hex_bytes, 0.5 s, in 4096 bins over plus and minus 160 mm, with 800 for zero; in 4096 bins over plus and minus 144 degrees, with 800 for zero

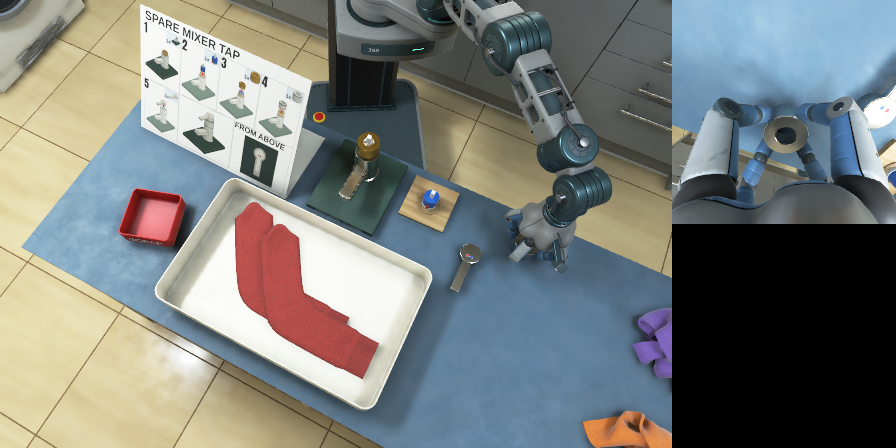R 421 1027 385, 0 100 0, -69 0 72, 47, tips 0 -33 156, 36 0 157, 0 33 157, -31 0 157. Base. Camera 1057, 0 92 39, 100 0 0

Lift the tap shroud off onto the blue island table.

8098017868008008079E08006358ACA847E6935800A7092D5877E692B800800800
